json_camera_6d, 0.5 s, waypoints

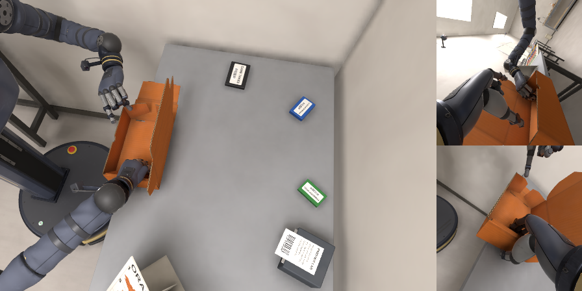R -266 106 951, -2 38 92, 16 -91 38, 41, tips 15 19 124, 21 76 126, 4 74 125, -13 75 122, -28 77 109. L -294 -98 908, 38 86 34, 15 -42 90, 72, tips 15 12 123, 15 -106 124, 6 -43 74, -10 -40 67, -21 -39 60. Base. Camera 1732, 2 -41 -91
{"right": {"position": [-0.266, 0.106, 0.951], "rotation": [-0.987, -0.156, 0.044, 0.161, -0.911, 0.380], "gripper": 0.041, "thumb": [0.015, 0.019, 0.124], "index": [0.021, 0.076, 0.126], "middle": [0.004, 0.074, 0.125], "ring": [-0.013, 0.075, 0.122], "little": [-0.028, 0.077, 0.109]}, "left": {"position": [-0.294, -0.098, 0.908], "rotation": [-0.913, 0.291, 0.287, 0.147, -0.420, 0.896], "gripper": 0.072, "thumb": [0.015, 0.012, 0.123], "index": [0.015, -0.106, 0.124], "middle": [0.006, -0.043, 0.074], "ring": [-0.010, -0.040, 0.067], "little": [-0.021, -0.039, 0.060]}, "base": [0.000, 0.000, 0.000]}

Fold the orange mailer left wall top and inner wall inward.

{"right": {"position": [-0.267, 0.110, 0.957], "rotation": [-0.986, -0.158, 0.042, 0.162, -0.905, 0.394], "gripper": 0.041, "thumb": [0.015, 0.020, 0.124], "index": [0.021, 0.075, 0.126], "middle": [0.004, 0.075, 0.126], "ring": [-0.013, 0.075, 0.122], "little": [-0.028, 0.077, 0.109]}, "left": {"position": [-0.306, -0.160, 0.938], "rotation": [-0.822, 0.560, 0.108, 0.003, -0.185, 0.983], "gripper": 0.072, "thumb": [0.015, 0.013, 0.123], "index": [0.015, -0.106, 0.124], "middle": [0.006, -0.043, 0.074], "ring": [-0.010, -0.040, 0.066], "little": [-0.021, -0.038, 0.059]}, "base": [0.000, 0.000, 0.000]}
